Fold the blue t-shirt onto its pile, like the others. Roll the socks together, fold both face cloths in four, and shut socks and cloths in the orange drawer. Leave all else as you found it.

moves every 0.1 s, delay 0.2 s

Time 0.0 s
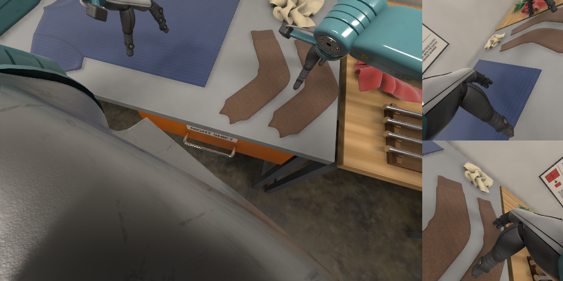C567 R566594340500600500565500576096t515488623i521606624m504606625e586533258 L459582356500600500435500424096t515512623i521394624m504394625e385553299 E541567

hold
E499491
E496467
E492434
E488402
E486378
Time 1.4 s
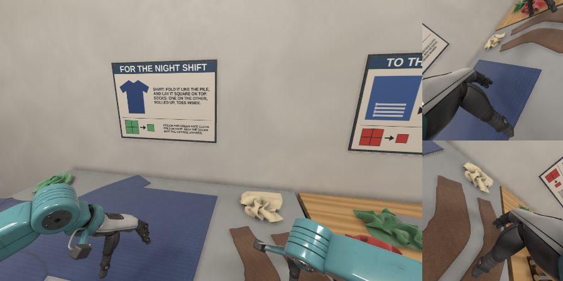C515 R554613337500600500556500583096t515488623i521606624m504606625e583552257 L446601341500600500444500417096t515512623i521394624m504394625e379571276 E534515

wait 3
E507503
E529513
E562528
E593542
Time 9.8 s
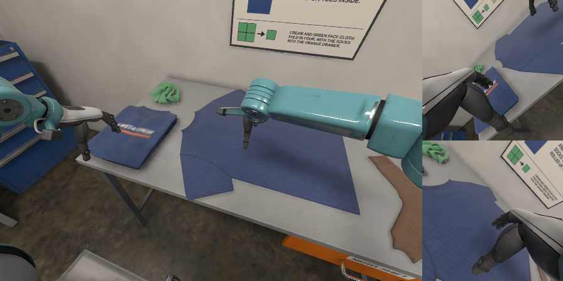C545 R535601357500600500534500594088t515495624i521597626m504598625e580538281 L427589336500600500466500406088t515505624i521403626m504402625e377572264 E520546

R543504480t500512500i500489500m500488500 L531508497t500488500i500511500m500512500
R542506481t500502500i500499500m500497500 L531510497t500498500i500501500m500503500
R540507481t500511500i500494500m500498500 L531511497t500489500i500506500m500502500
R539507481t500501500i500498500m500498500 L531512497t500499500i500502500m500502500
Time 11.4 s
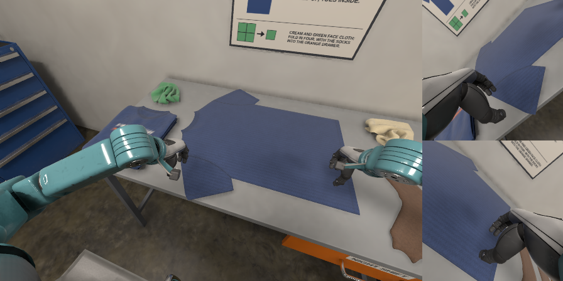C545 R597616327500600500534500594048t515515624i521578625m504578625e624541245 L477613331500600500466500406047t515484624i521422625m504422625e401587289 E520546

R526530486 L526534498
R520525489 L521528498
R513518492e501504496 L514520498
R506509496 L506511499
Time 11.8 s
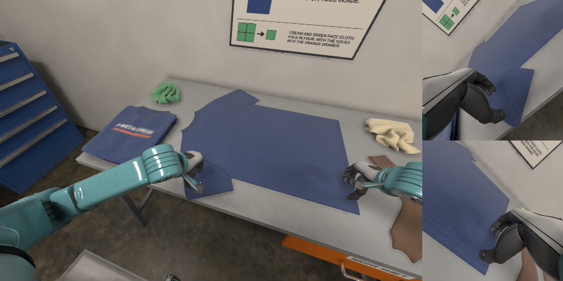C545 R610628320500600500534500594048t515515624i521578625m504578625e627547237 L489627330500600500466500406047t515485624i521422625m504422625e413597287 E520546

L502504500
R500500500
hold
hold
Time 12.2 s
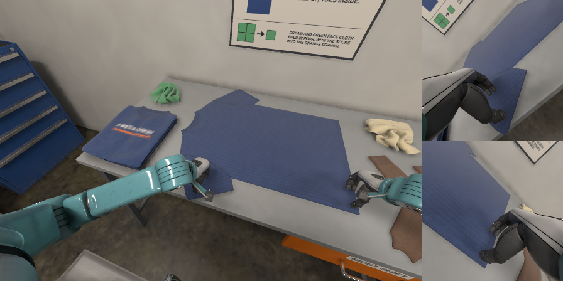C545 R612631319500600500534500594048t515515624i521578625m504578625e627547236 L492632330500600500466500406047t515485624i521422625m504422625e414598286 E520546

hold
R501502500 L500502500
R502504500 L500504500
R502507500 L500506501
R502508500 L500507501
R502508500 L500509501
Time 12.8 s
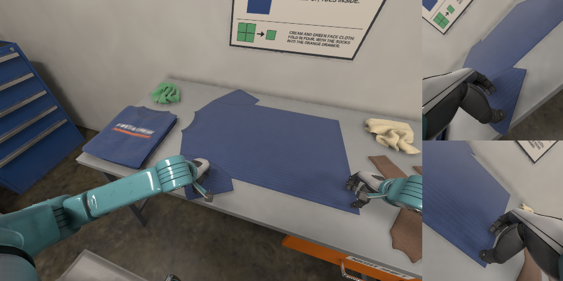C545 R613633319500600500534500594048t515515624i521578625m504578625e627548237 L492633330500600500466500406047t515485624i521422625m504422625e414598286 E520546

R503508500 L501509501
R503509500 L501508501
R502508499 L500508500
R502506499 L500507500
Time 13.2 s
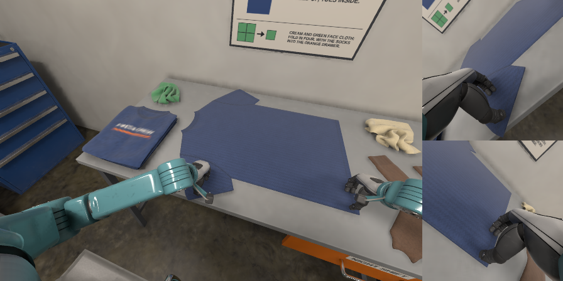C545 R614637319500600500534500594048t515515624i521578625m504578625e626550237 L492636331500600500466500406047t515485624i521422625m504422625e415599285 E520546

R501504500 L500505500
R501503500
Li500499500
Rm500501500 Lt501500501m500499501
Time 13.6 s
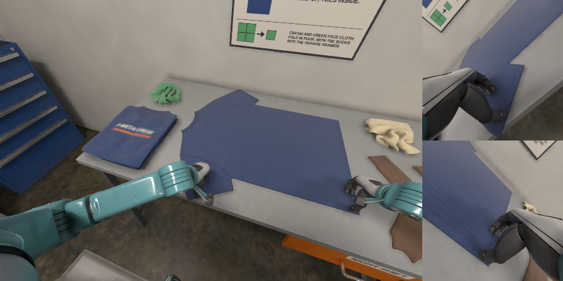C545 R615638319500600500534500594048t515515624i521578625m504578625e626551237 L492638331500600500466501406047t515485624i521422625m504422625e415599284 E520546

hold
Rt500503500i500497500m500498500 Lt500497500i500502500m500502500
Rt500505500i500495500m500496500 Lt500495500i500505500m500505500
hold
Rt500504500i500495500m500496500 Lt500495500i500505500m500505500
Rt500504500i500495500m500496500 Lt500495500i500504500m500505500
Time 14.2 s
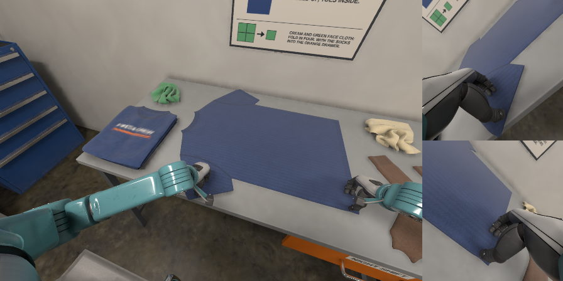C545 R615638319500600500534500594041t515519624i521575625m504575625e626551237 L492638331500600500466500406041t515482624i521425625m504426625e415599284 E520546

Rt500504500i500495500m500496500 Li500504500m500505500
Rt500504500i500494500m500496501 Lt501495500i500505500m500505500
Rt500504500i500494500m500496501 Lt501495500m500505500
Rt500504500i500494500m500495500 Lt501495500i500505500m500505500
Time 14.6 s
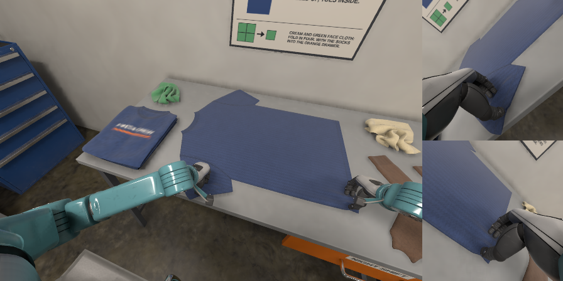C545 R615638319500600500534500594034t516522624i521571626m504571625e626551237 L492638331500600500466500406034t514478625i521429625m504430625e415599284 E520546

Rt499504500i500494500m500495500 Lt500495500i500505500m500505500
Rt499505500i500493500m500495500 Lt500495500i500505500m500505500
Rt500505500i500493500m500495500 Lt500494500i500505500m500505500
Rt500505500i500493499m500495500 Lt500494500i500505500m500505500
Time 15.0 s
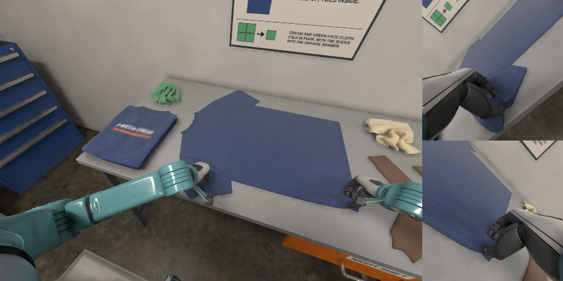C545 R615638319500600501534500594024t515526624i521565626m504565625e626551237 L492638331500600500466500406024t515474625i521435625m504436626e415599284 E520546

Rt500505500i500492499m500495500 Lt500494500i500505500m500506500
Rt500505500i500493499m500495500 Lt500494500i500506500m500506500
Rt500505500i500494500m500495500 Lt500494500i500506500m500506500
Rt500506500i500494500m500495500 Lt500494500i500506500m500506500
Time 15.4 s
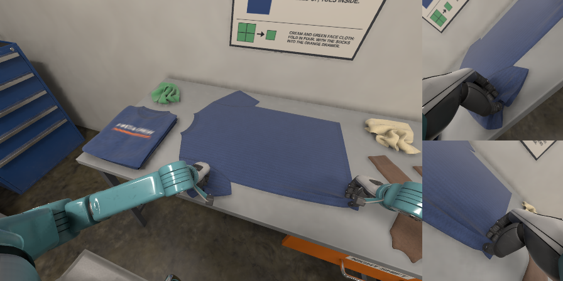C545 R615638319500600500534500594012t515532625i521557626m504559625e626551237 L492638331500600500466501406012t515468625i521440626m504442626e415599284 E520546

Rt500507499i500493499m500495500 Lt500494499i500506499m500506499
Rt500508499i500492498m500495500 Lt500493499i500507499m500506499
Rt500504499i499496499m500494500 Lt500492499i500506499m500506499
Rm500494499 Lt500497499i500506498m500502499
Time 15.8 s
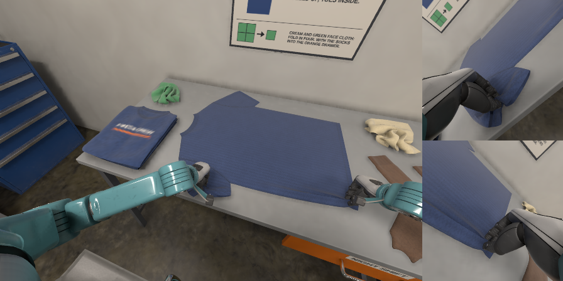C545 R615638319500600500534500594004t515534626i522551626m504553626e626551237 L492638331500600501466501406001t515463625i521447626m504448626e415599284 E520546

Rt500512497i499493498m500497498 Lt502481493i499512495m500507496
Rt502527490i498484493m500493495 Lt504467485i497521490m501512494
Rt505540481i497475487m501489493 Lt506457476i496528485m502515491
R500503500t506543477i495473485m501487493 Lm502514492
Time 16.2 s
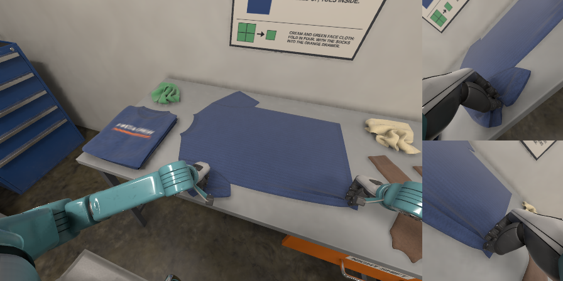C545 R615638319500600500534500594000t515535625i522550626m504550625e626551237 L492638331500600501466501406000t515462625i522449626m504450625e415599284 E520546

hold
hold
Rt506542477 Lt506457477
hold
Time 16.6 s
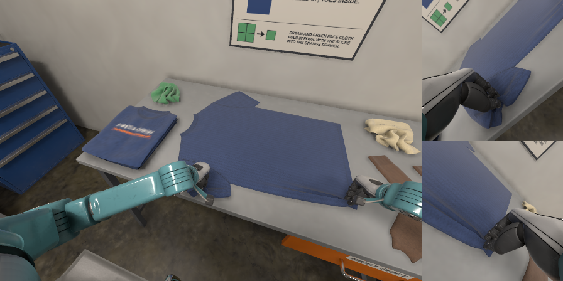C545 R615638319500600500534500594000t515536625i522550626m504550625e626551237 L492638331500600500466501406000t515462625i522448626m503452624e415599284 E520546

hold
Lt506457476m503512493
Li496529484
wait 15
R500500498 L499498499499500501500
R500497497499500500500 L499494498498500501500
R499493495498500500500 L499488497498500501500
R498490493498500501500 L498485495497500501500e500496508
R497491492498500501500i495473485 L497485493496500501500e500496508
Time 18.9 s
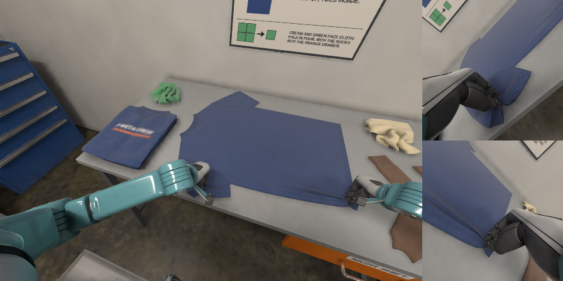C545 R614637318500600499534501594000t514536625i522550626m504550625e627549236 L492636330500600499466498406000t515461625i522448626m503453624e415599285 E520546

R497493491497500501500 L497488492495500502500e501497506
R496494489497500501500 L496490490494500502500
R496495487497500501500 L496491488494500503500
R495496485496500501500 L495492486494500503500
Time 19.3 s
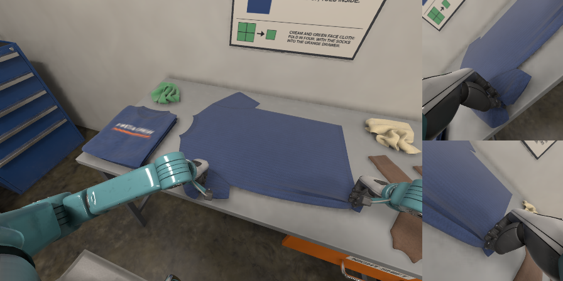C545 R613633314498600496534505594000t514537625i522549625m504550625e628547233 L491630327498600493466492406000t515461625i522448626m503453624e415597288 E520546

R494497484496500501500i495473485 L495493485493500503500
R494497483496500501500 L494494485493500503500
R494497483497500502500 L494494485493500502500
R494498483497500502500 L495494484493500502500
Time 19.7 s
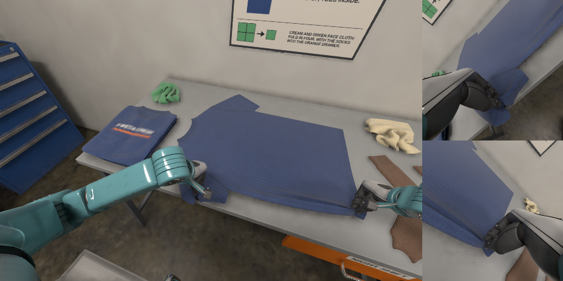C545 R611632307497600491534510594000t514537625i522549625m504550625e630545230 L489627320494598483467482407000t515461625i522448626m503453624e415597288 E520546

R494499484497500501500 L495495484493500503500
R494499484497500501500 L495495485494500503500
R494499485497500501500 L494495486494500502500
R495499485497500501500 L494495485494500502500e497495505
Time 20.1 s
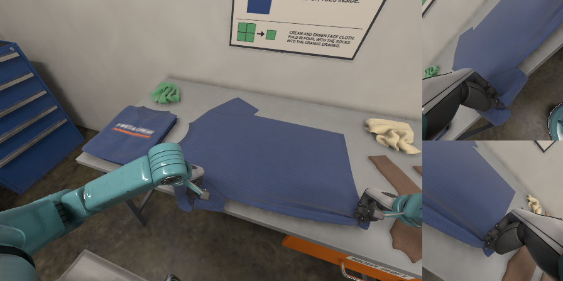C545 R608631300495599487534514593000t514537625i522549625m504550625e631544225 L486624313491596474468472410000t515461625i522448626m503453624e416597288 E520546

R495499484497500501500 L495496485494500503500e495491510
R494499484497500501500 L495496485494500503500e494489511
R494499485 L495496485494500502500e494490509
R496500488498500501500 L495497489495500501500e494492507
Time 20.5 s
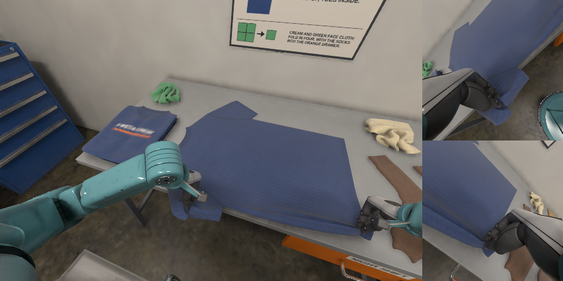C545 R606630293494598483533519592000t514537625i522549625m504550625e632544221 L484623307487593466469464412000t515461625i522448626m503453624e414594291 E520546

R497500492 L496499492496500501500e496495505
R498500497 Le498497503
hold
hold
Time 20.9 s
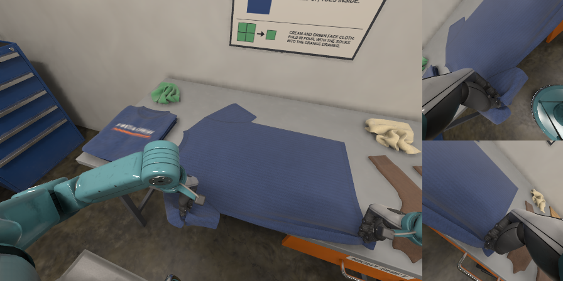C545 R604630289493598480533521592000t514537625i522549625m504550625e632544219 L482621302486591460469458415000t515461625i522448626m503453624e413592294 E520546

hold
hold
R501500499 L501500499
hold
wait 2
